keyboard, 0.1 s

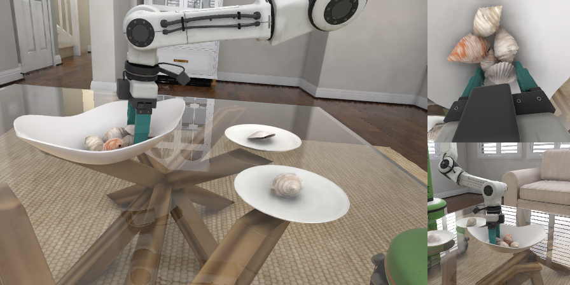R -152 236 656, -9 99 8, -41 -11 91, 70. Camera 731, 3 35 94, 100 -8 0

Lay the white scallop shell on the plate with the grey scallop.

> r7 w1 x5
